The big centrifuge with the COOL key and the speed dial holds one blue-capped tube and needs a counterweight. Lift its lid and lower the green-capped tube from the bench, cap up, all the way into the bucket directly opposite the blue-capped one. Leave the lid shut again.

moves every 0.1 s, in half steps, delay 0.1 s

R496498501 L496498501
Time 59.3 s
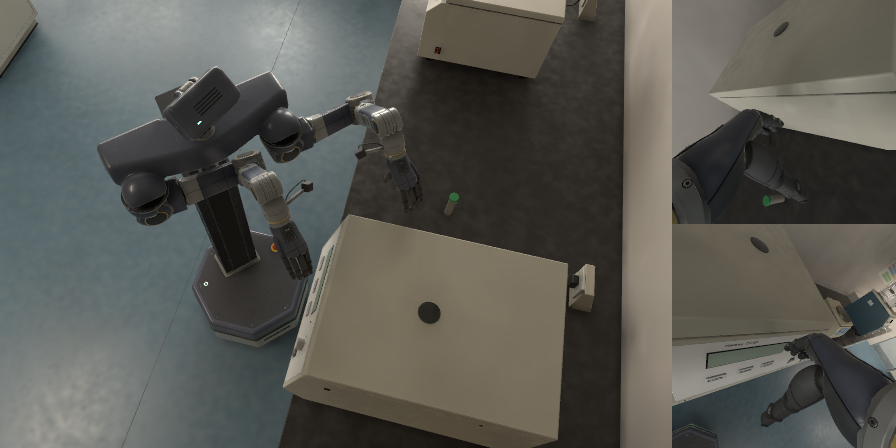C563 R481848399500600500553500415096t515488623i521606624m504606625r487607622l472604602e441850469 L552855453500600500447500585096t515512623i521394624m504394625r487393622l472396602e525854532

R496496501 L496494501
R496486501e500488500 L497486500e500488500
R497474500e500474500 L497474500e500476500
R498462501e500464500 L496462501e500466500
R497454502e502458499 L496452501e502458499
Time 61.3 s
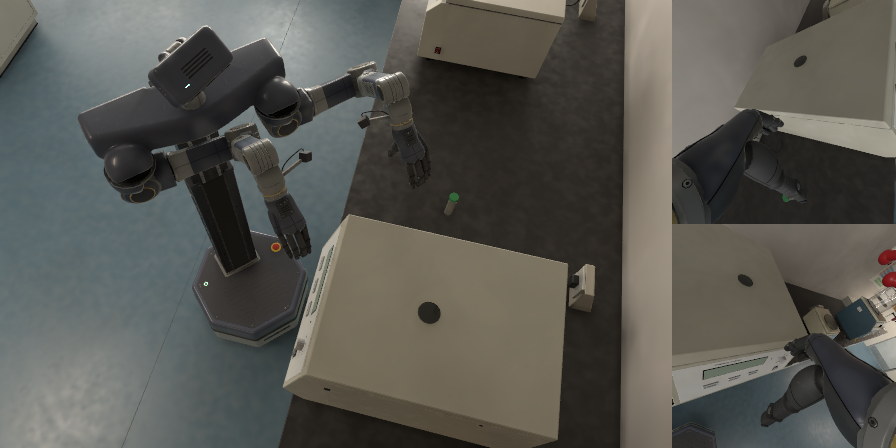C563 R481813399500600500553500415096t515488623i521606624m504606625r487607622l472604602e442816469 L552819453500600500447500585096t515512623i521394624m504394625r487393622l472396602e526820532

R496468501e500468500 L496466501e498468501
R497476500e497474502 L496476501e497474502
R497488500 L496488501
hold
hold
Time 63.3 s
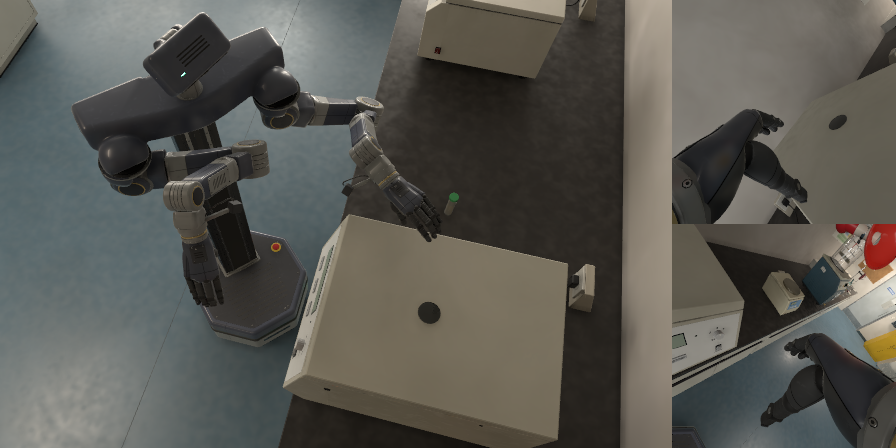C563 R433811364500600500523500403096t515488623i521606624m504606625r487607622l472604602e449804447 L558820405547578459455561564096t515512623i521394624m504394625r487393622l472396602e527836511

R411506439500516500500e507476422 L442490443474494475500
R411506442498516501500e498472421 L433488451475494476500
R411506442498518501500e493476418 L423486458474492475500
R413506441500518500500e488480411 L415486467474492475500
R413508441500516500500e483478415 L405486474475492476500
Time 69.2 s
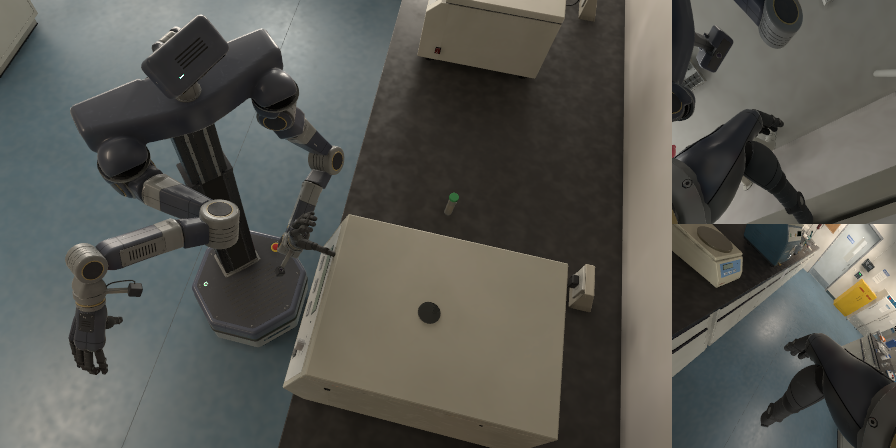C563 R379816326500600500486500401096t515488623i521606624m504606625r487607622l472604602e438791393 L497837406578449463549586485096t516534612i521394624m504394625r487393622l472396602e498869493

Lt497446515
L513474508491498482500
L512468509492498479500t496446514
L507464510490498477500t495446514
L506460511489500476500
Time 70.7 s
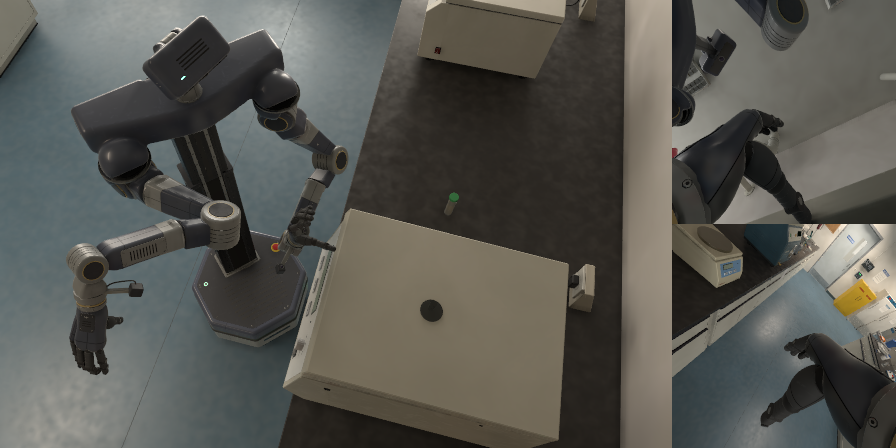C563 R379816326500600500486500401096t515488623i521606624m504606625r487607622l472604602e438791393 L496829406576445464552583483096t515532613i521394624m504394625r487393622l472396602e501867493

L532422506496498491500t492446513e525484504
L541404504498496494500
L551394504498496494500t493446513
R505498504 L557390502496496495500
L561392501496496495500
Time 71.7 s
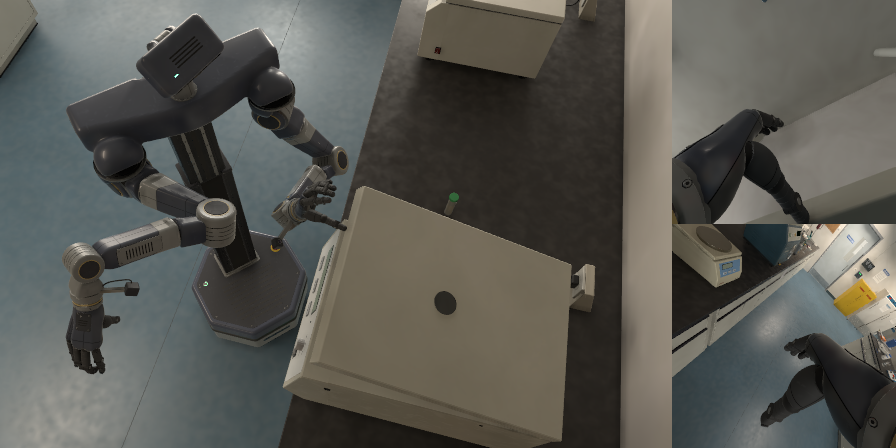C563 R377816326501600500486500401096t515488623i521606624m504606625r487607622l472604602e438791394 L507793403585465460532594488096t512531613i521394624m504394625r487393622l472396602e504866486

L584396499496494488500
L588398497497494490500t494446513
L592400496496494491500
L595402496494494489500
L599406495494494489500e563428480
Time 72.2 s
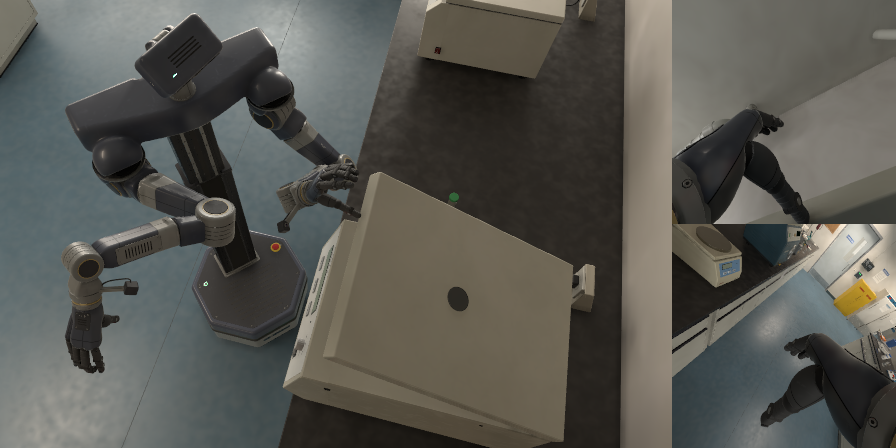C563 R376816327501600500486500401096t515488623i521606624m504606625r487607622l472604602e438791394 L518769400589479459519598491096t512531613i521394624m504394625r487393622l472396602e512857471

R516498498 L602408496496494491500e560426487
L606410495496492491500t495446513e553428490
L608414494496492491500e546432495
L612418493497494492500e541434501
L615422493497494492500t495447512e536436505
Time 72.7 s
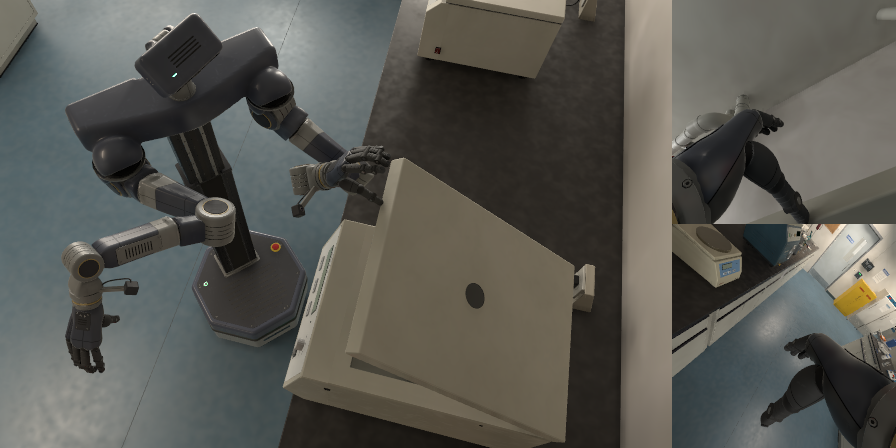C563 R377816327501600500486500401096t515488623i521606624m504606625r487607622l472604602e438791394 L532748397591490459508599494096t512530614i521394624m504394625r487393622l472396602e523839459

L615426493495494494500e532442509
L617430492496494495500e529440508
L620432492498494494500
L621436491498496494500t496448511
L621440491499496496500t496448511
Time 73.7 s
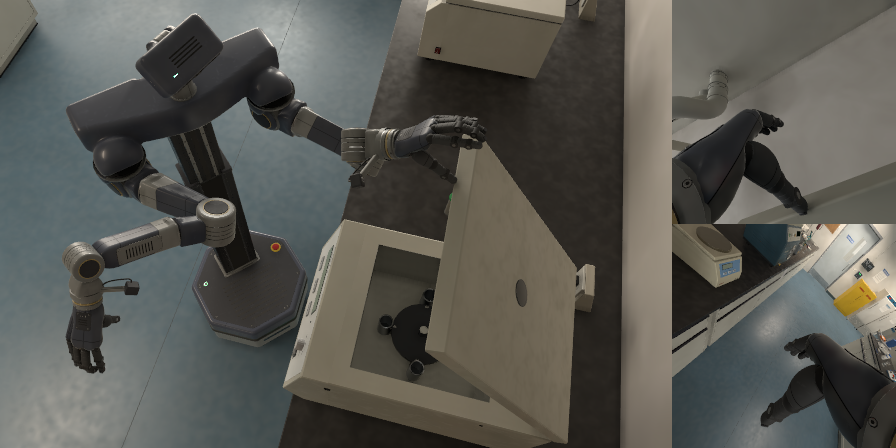C563 R377816327501600500486500401096t515488623i521606624m504606625r487607622l472604602e438791394 L566715389591511460487599498096t512522619i521394624m504394625r487393622l472396602e529801451

L570484500t497458507
L551498504499498488500
L540504507t498460506
hold
hold
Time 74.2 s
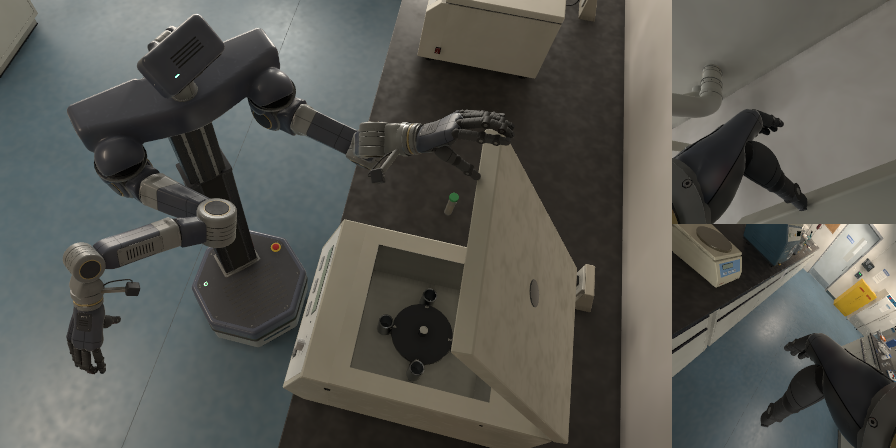C563 R377816326501600500486500401096t515488623i521606624m504606625r487607622l472604602e438791394 L575709387591515461483599498096t513519620i521394624m504394625r487393622l472396602e528794450

L514504512t501485505i500508501m500508500r500508500l500506503e510508513
L488504517t502492503i500512501m500512500r500512500l500509505
L458506521t501496501i500513500m500512500r500512500
L431514525t499498501i500511500m500512500r500512500l501506503
L416528531500500497500t500501500i500505500m500512500r500512500l501509503
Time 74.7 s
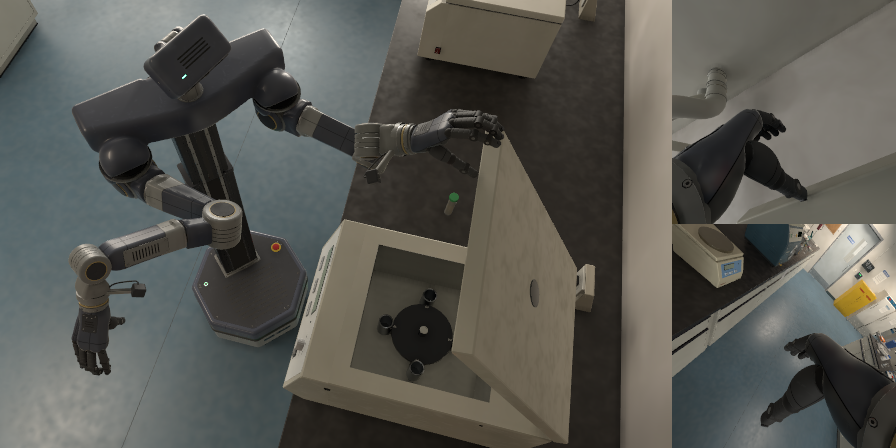C563 R380816326500600500486500401096t515488623i521606624m504606625r487607622l472604602e438791393 L572711390592512462486599498088t515511623i521409625m504407625r488406622l472404607e529797451

L418542534t500501500i500506500m500505500r500505500l500510502
L449562539502500503500t500496501i500501500r500504500l500506501
L485582544503500508500t500487503i500503500m500500499l499500499e511566532
L513594548504498512500t500498501i500503500m500503500l499495498e511572542
L524596552502498513500t500494500l499496498e505576544
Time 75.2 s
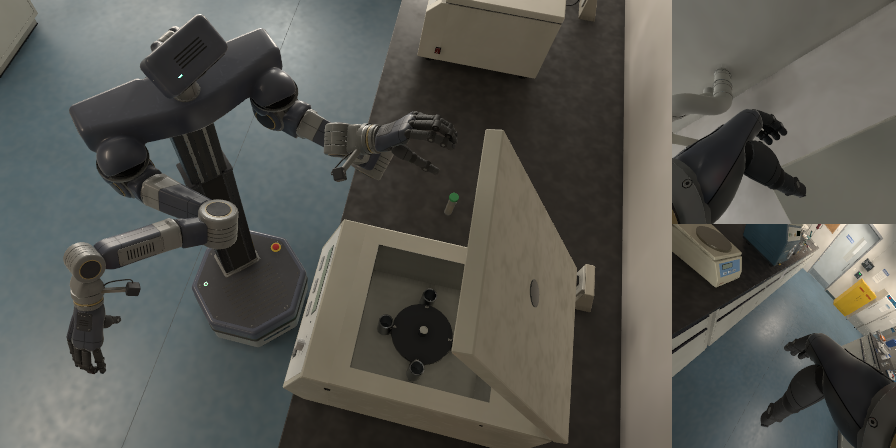C563 R377816326500600500486500401096t515488623i521606624m504606625r487607622l472604602e438791393 L557725399591513462485599499077t515507625i521414625m504414625r488416622l473418611e531811454

L523594553502500513500t500492499l499497498e498578544
L515590554502500513500t500491499l499497498e494576545
L511588552504498515500t500491499l499497498e489572546
L515588549504498515500t500496500i500503500m500502500l499497498
L519590548505500516500t501484500i500509499m500505499l499497498
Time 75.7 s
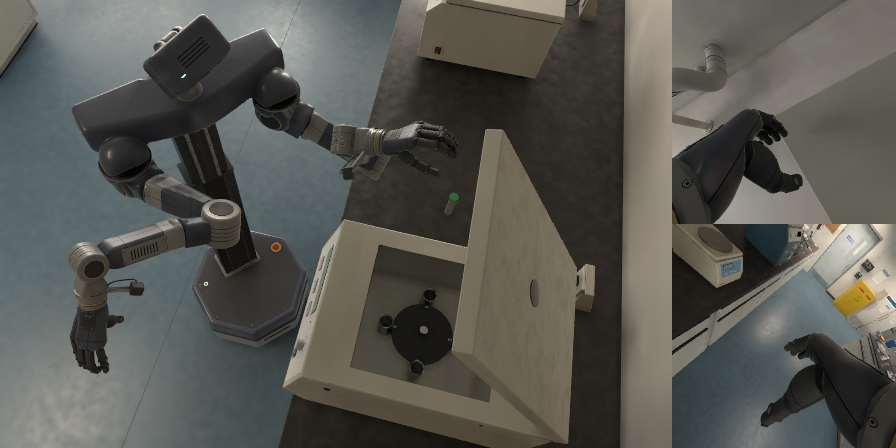C563 R379816327500600500486500401096t515488623i521606624m504606625r487607622l472604602e438791393 L564754414589527463472596501062t515494624i521417625m504417625r488416622l473418611e530832467

L523590548505500516500t500496500i500501500m500501500l499497498
L523590548506500518500i500496500m500498500l499498499e469562551
L525590549506500518500l499496499e464558552
L525588549504498519500e459554549
L525588549506498521500
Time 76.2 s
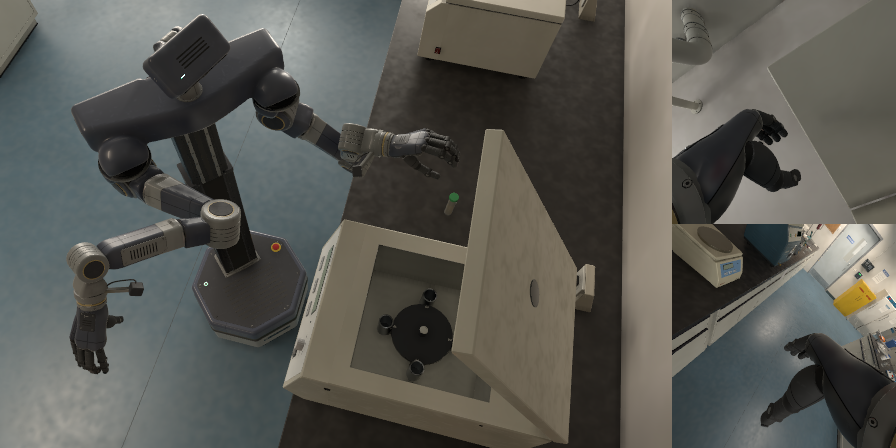C563 R379816326500600500486500401096t515488623i521606624m504606625r487607622l472604602e438791393 L571780427583542465457590505056t515489624i521418625m504418625r488416622l473418611e521850482

L525588549506500521500
L526588548507500522500
L529586546507500522500
L531588547507500522500
L531588547505500524500
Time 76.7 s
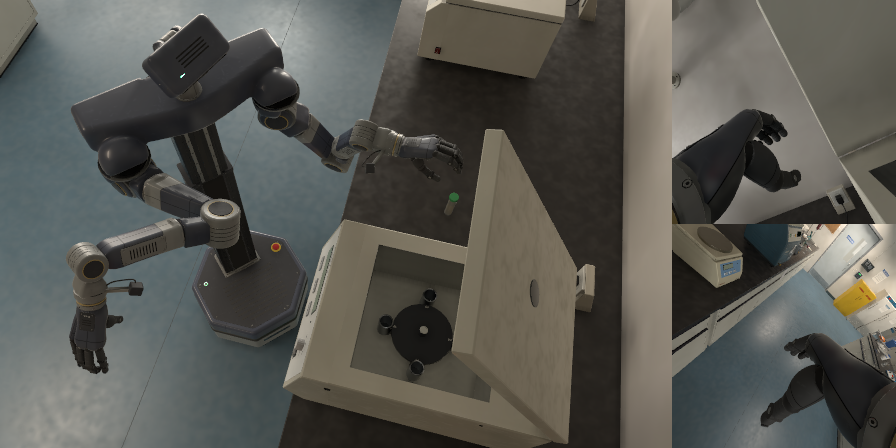C563 R379816326500600500486500401096t515488623i521606624m504606625r487607622l472604602e438791393 L579806440573560468439579510057t515489624i521417625m504417625r488416622l473417611e508863492

L531588547506500525500e469518526
L533586547508500524500e475512524
L533586547508500524500e479510518
L532588546506500525500e482506513
L532588546508500527500e488504514
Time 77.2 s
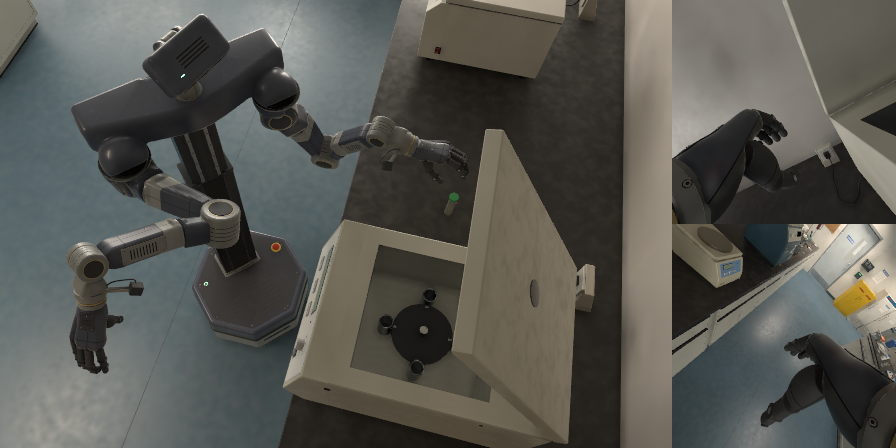C563 R379816327500600500486500401096t515488623i521606624m504606625r487607622l472604602e438791393 L588831453557578473423562515057t515489624i521417625m504417625r488416622l473417611e499868499

L532588546508500527500e494500512
L533588547506500525500e498498511
L533588547506500525500e504496512
L532588546506500525500e510494513
L531588544506500525500
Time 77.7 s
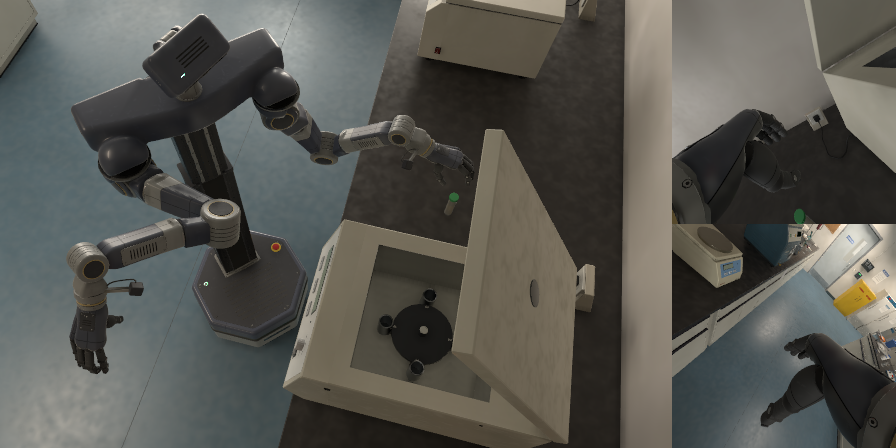C563 R379816327500600500486500401096t515488623i521606624m504606625r487607622l472604602e438791393 L597857466535591478410540519057t515489624i521417625m504417625r488416622l473417611e497868502

L531588547506500525500
L529590546505500524500
L528590547506500521500
L527588545506502521500
L525584544506502521500
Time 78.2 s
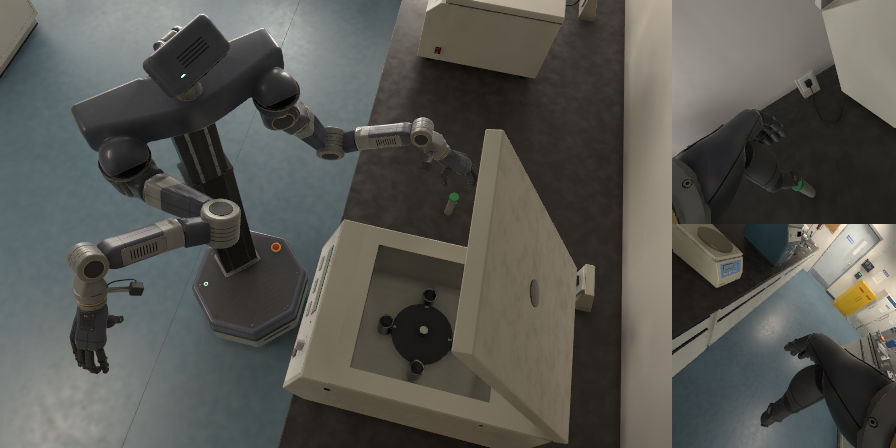C563 R379816327500600500486500401096t515488623i521606624m504606625r487607622l472604602e438791393 L605880477515597483404519521057t515489624i521417625m504417625r488416622l473417611e501865505

L521580542504500519500
L518574537504500515500e528476511
L512558529501500512500
L507538522502500509500
L503518510
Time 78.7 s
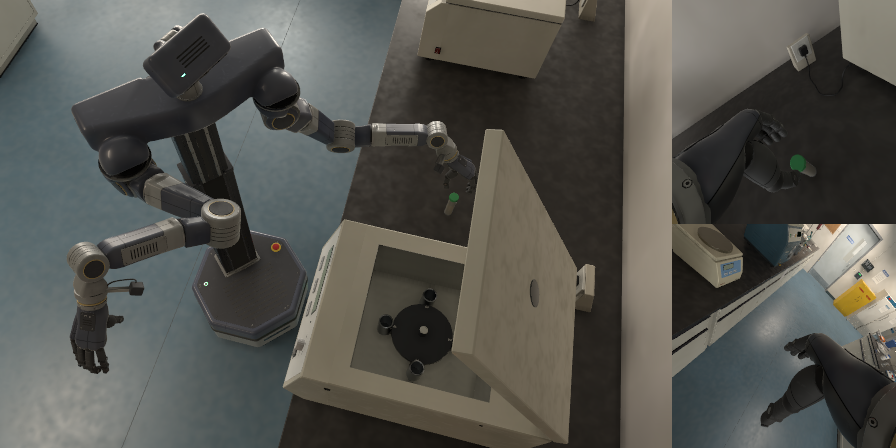C563 R379816327500600500486500401096t515488623i521606624m504606625r487607622l472604602e438791393 L611903488497599486403501522057t515489624i521417625m504417625r488416622l473417611e509859508

hold
hold
hold
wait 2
L496496501
hold
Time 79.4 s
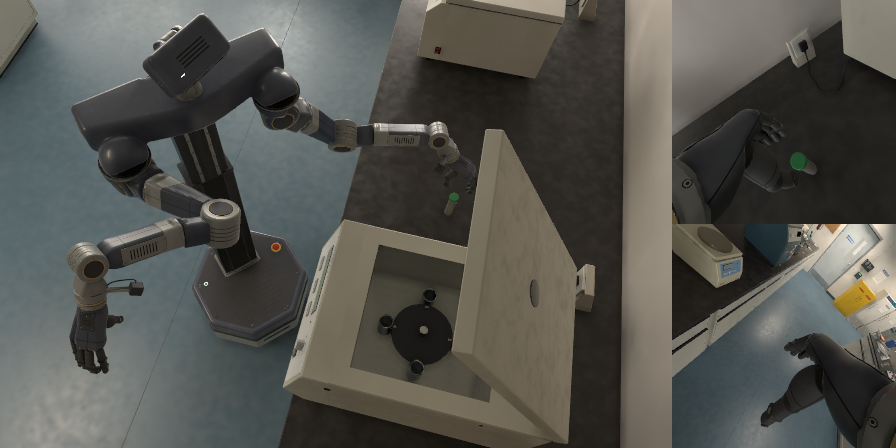C563 R379816327500600500486500401096t515488623i521606624m504606625r487607622l472604602e438791393 L611904489496599486403500523057t515489624i521417625m504417625r488416622l473417611e510858508

hold
hold
L497520500
L498542501
L497552502
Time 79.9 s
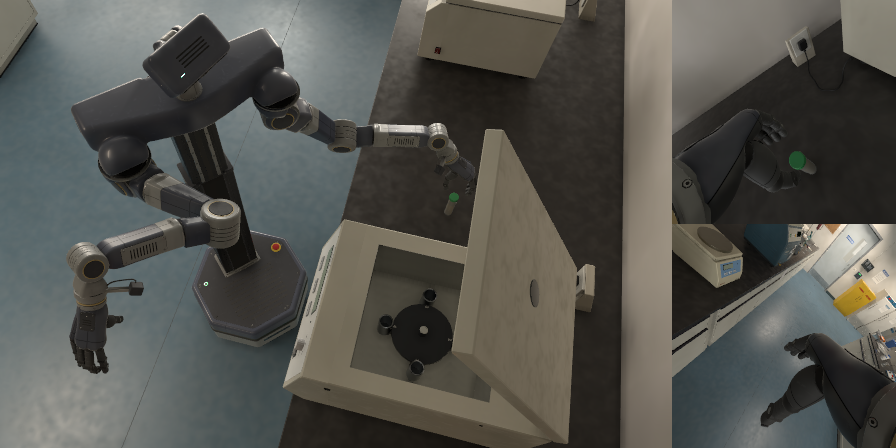C563 R379816327500600500486500401096t515488623i521606624m504606625r487607622l472604602e438791393 L611906489497599486403500523057t515489624i521417625m504417625r488416622l473417611e510859507

L497552502
L497548500
L497540500
L497534502
L497526502
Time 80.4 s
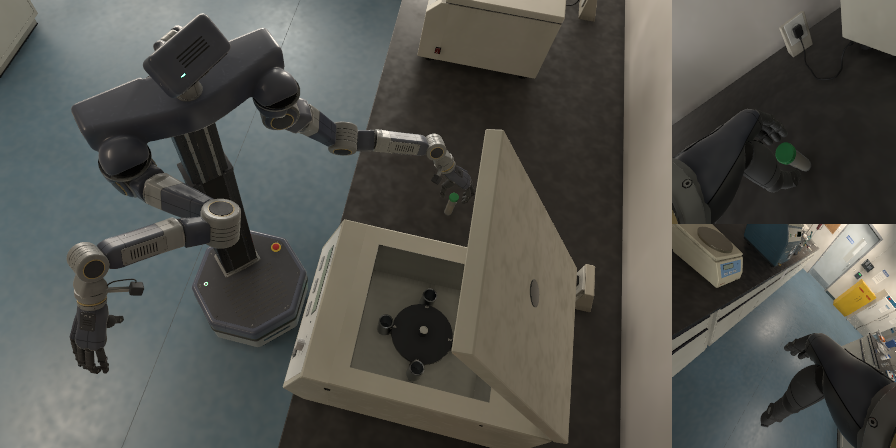C563 R379816327500600500486500401096t515488623i521606624m504606625r487607622l472604602e438791393 L611921489496599486403499523057t515489624i521417625m504417625r488416622l473417611e511859505

L497514500
hold
hold
hold
Lt500494500i500505500m500505500r500505500l500498498
Ll500498498
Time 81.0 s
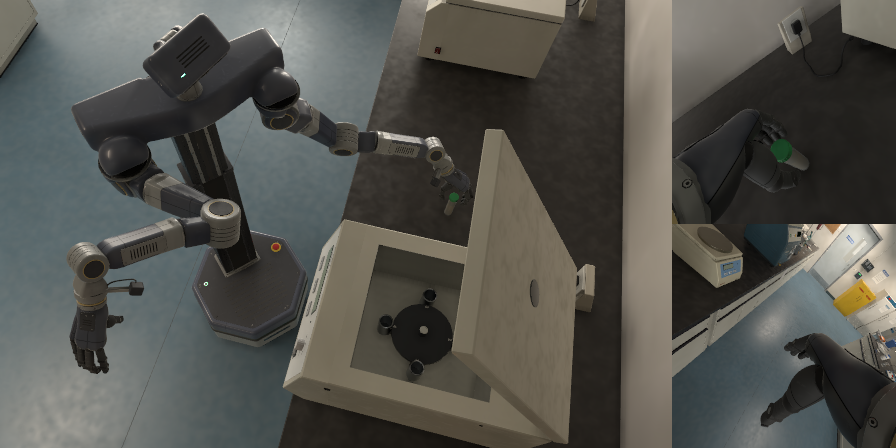C563 R379816327500600500486500401096t515488623i521606624m504606625r487607622l472604602e438791393 L611924489497599486403500523056t515489624i521418625m504418625r488417622l473417611e511858504

Lt500495500i500505500m500505500r500505500l499497498
Lt500496500i500505500m500505500r500505500l499497498
Lt500496500m500505500r500505500l499496498
Li500504500m500505500r500505500l499494498
Lt500496500i500504500m500505500r500505500l499492498
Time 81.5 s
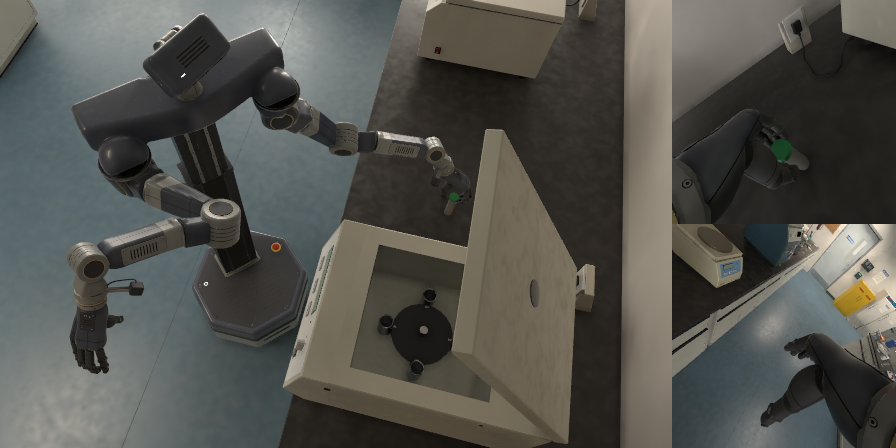C563 R379816327500600500486500401096t515488623i521606624m504606625r487607622l472604602e438791393 L611924489497599486403500522040t515481624i521426625m504426625r488425622l473418611e511858504

Li500504500m500504500r500505500
Lt500496500i500504500m500504500r500505500
Lt499496500i500504500m500504500r500505500
Lt499496500i500504500m500504500r500505500
Lt500496500i500504500m500505500r500505500
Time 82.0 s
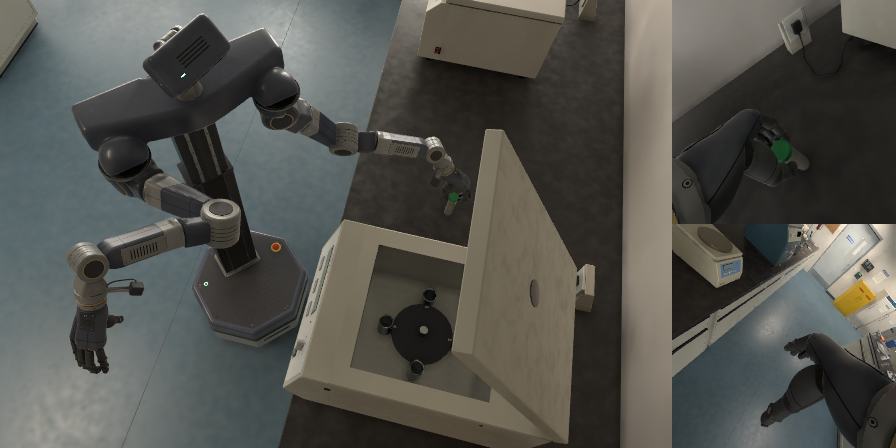C563 R379816327500600500486500401096t515488623i521606624m504606625r487607622l472604602e438791393 L611924489497599486403500522028t515475624i521432625m504433625r488433622l472410609e511858504

Lt500496500i500504500m500505500r500505500
Lt500501500i500504500m500499500r500505500
Li500504500r500505500
Lt500496499i500501500m500502499r500502500
Lt501489498i500502499m500504499
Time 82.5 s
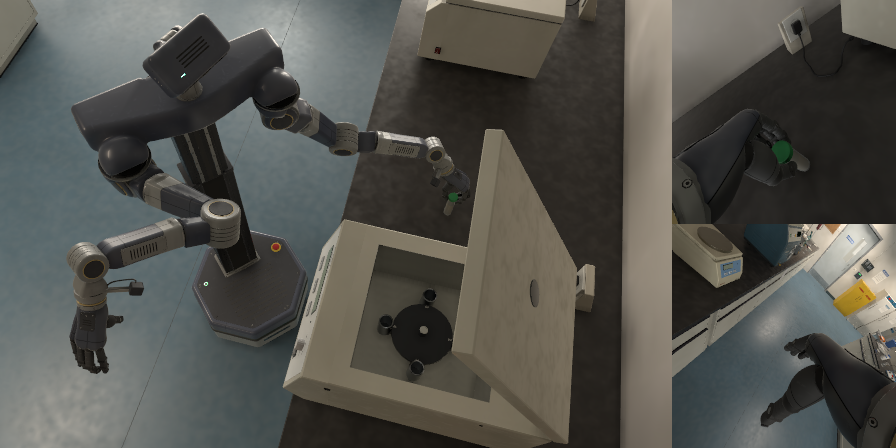C563 R379816327500600500486500401096t515488623i521606624m504606625r487607622l472604602e438791393 L611924489497599486403500522025t515476625i521437626m504434625r488441622l472410609e511858504

Lm500504499
Lt501490498i500504499m500504499
Li500505499
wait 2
L498470501
L496442498
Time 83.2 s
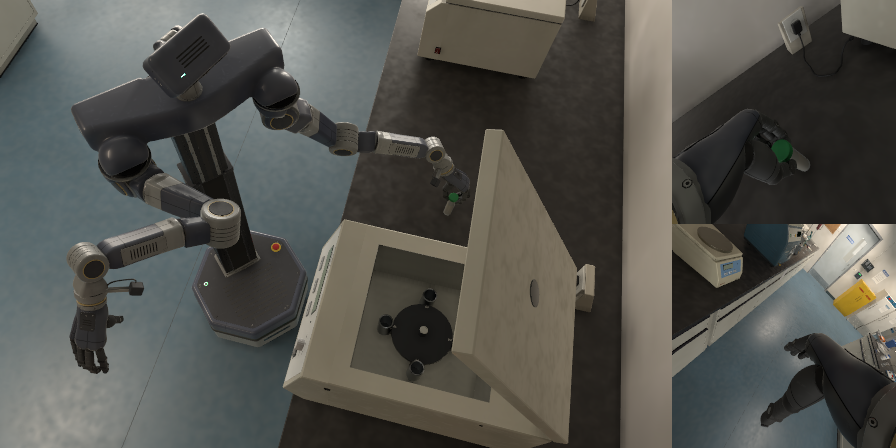C563 R379816327500600500486500401096t515488623i521606624m504606625r487607622l472604602e438791393 L611924489497599486403500523022t515473624i521436625m504435625r488441622l472410609e511858504

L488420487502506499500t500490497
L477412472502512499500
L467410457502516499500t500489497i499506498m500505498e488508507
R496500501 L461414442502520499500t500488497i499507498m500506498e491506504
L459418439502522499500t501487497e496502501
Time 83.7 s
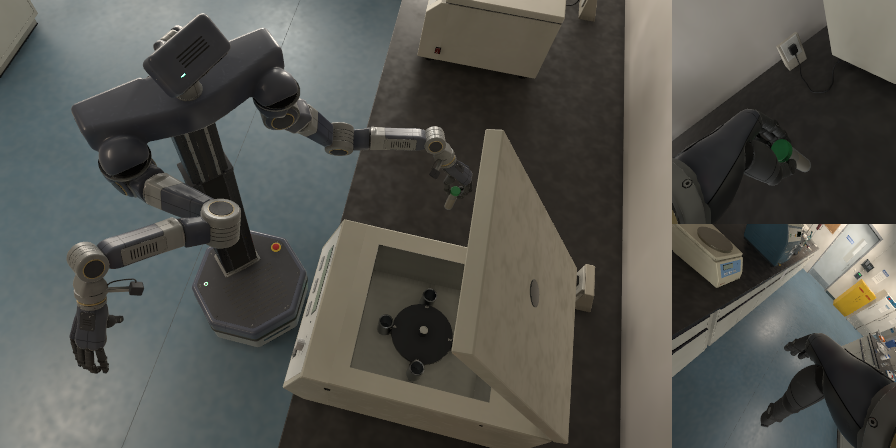C563 R379816327500600500486500401096t515488623i521606624m504606625r487607622l472604602e438791393 L607903483497599488405501530022t515472624i521436625m504435626r488441622l472410609e507861506

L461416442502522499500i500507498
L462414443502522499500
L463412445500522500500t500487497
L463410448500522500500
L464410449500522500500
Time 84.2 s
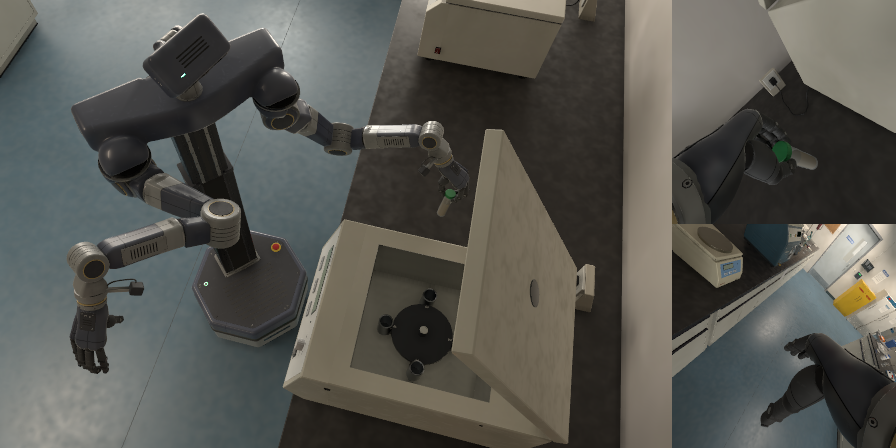C563 R379816327500600500486500401096t515488623i521606624m504606625r487607622l472604602e438791393 L597881467496599490412501548021t515472624i521436625m503435626r488441622l472410609e508860506

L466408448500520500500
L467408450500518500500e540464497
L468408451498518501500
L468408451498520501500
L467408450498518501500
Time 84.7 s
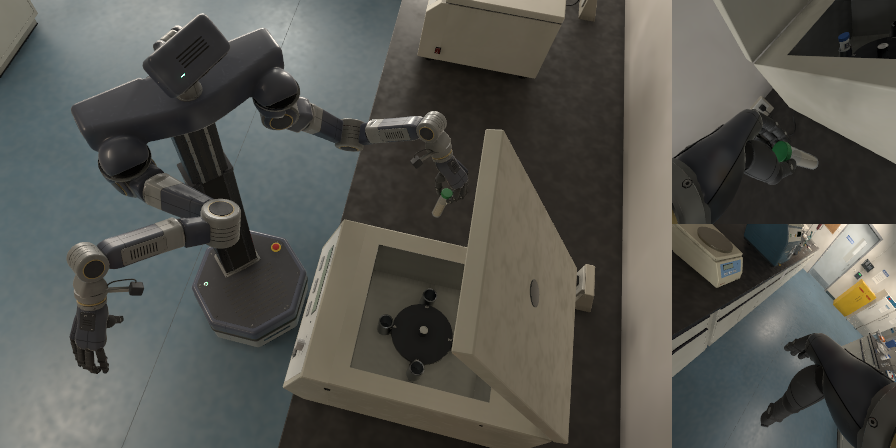C563 R379816327500600500486500401096t515488623i521606624m504606625r487607622l472604602e438791393 L589859455495600492422502562021t515472624i521436625m503435626r488441622l472410609e518852505

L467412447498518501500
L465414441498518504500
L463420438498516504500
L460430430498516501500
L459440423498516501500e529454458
